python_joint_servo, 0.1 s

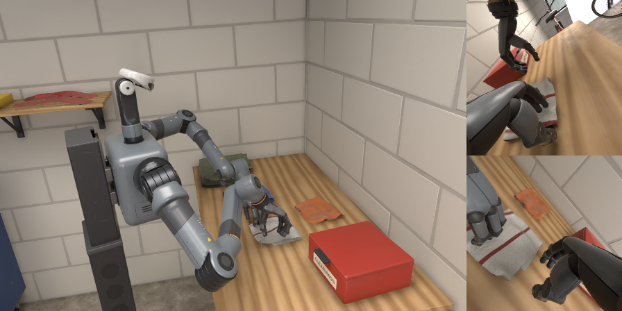R joints 10 54 -35 136 20 -91 60, 457 -206 79, -12 -8 -99, 99 -10 -11, 44, tips 17 17 123, 26 77 125, 6 77 124, -15 77 121. L joints 79 51 -99 116 76 -26 2, 462 -30 35, 0 -1 -100, -13 99 0, 44, tips 17 -17 124, 26 -77 124, 6 -77 125, -15 -77 121. Torso joints 638. Base. Camera -120 -1192 844, 38 85 -37, 90 -43 -6
right.servo_j([0.174, 0.936, -0.605, 2.380, 0.352, -1.596, 1.043])
right.gripper.move(0.044)
right.move_thumb(0.017, 0.017, 0.123)
right.move_index(0.026, 0.077, 0.125)
right.move_middle(0.006, 0.077, 0.124)
right.move_ring(-0.015, 0.077, 0.121)
left.servo_j([1.376, 0.897, -1.728, 2.026, 1.327, -0.457, 0.029])
left.gripper.move(0.044)
left.move_thumb(0.017, -0.017, 0.124)
left.move_index(0.026, -0.077, 0.124)
left.move_middle(0.006, -0.077, 0.125)
left.move_ring(-0.015, -0.077, 0.121)
torso.move(0.638)
base.move(0.000, 0.000, 0.000)

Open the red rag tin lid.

right.servo_j([0.061, 1.000, -0.482, 2.449, 0.329, -1.511, 1.058])
right.move_thumb(0.017, 0.017, 0.124)
right.move_index(0.026, 0.077, 0.124)
left.servo_j([1.411, 0.939, -1.727, 2.068, 1.331, -0.465, 0.068])
left.move_middle(0.006, -0.078, 0.125)
left.move_ring(-0.015, -0.078, 0.121)
